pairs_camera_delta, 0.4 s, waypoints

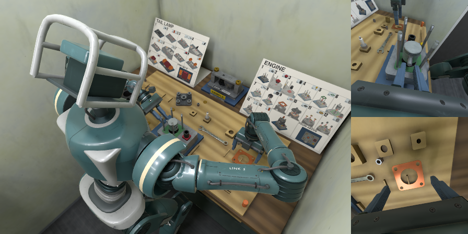R 306 161 985, -2 71 70, 77 46 -45, 100. L -54 10 1069, 68 73 0, -66 61 -45, 19. Base. Camera 947, -7 -64 -77

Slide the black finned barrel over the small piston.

R: position x=+0 y=+0 z=+0 | L: position x=-4 y=-1 z=+6 | base forward=+0 left=+0 turn_left=+0.0
